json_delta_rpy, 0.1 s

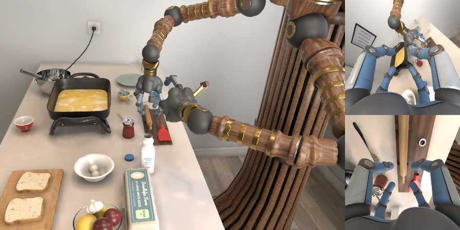R 546 -169 103, 0 0 -100, -72 69 0, 73, tips 0 -46 179, 46 0 179, 0 46 179, -46 0 179. L 519 149 333, 21 -96 -17, -98 -20 -9, 64, tips 0 42 179, 42 0 179, 0 -42 179, -42 0 179. Base. Camera 704 1191 844, -18 -85 -49, -98 16 8

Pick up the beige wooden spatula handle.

{"left": {"position": {"x": -2.1, "y": -2.5, "z": 0.0}, "rotation": {"roll": -0.5, "pitch": 0.8, "yaw": 0.3}}}
